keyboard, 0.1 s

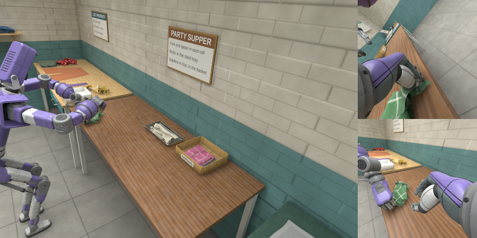R -572 763 1512, -43 86 28, 28 -17 95, 26, tips 15 26 124, 21 67 126, 4 68 125, -13 68 122. L -702 921 1582, 20 98 9, -57 4 82, 0, tips 15 -39 124, 25 -46 124, 4 -48 125, -12 -47 121. Base. Camera 937, 3 46 89, 100 -7 0

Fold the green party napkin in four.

L> r4 thumb 0 1 1 index 1 -2 1
